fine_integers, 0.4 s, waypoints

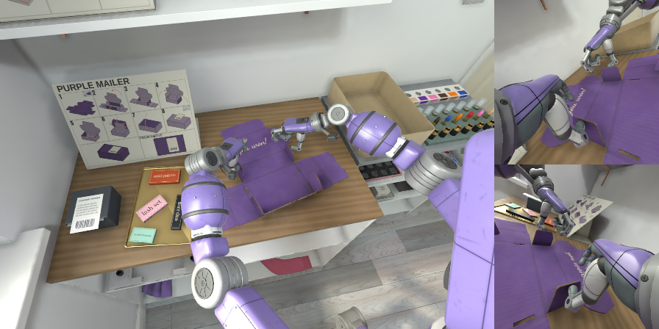R 713 -81 861, 5 31 -95, 65 71 27, 31, tips 17 15 107, 16 78 108, 6 44 74, -10 40 66. L 712 84 864, 6 -31 -95, -66 70 -27, 31, tips 17 -15 107, 16 -78 107, 6 -44 74, -10 -40 66. Base. Camera 253 271 1548, 52 -24 -82, -41 -91 0
71256,-8058,86133,-10768,-28460,-4808,3079,1711,1475,10723,1622,7754,10766,645,4354,7422,-1005,4049,6600,71236,8366,86382,10833,-28461,4811,3096,1723,-1488,10719,1590,-7802,10739,629,-4365,7394,-1023,-4033,6606,0,0,0

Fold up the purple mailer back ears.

71568,-4858,84254,-12177,-27548,-5362,3157,1660,1407,10661,1604,7767,10732,645,4376,7442,-1003,4049,6609,71548,5153,84218,12189,-27509,5386,3159,1622,-1350,10644,1547,-7731,10799,596,-4364,7401,-1022,-3999,6598,17,0,0
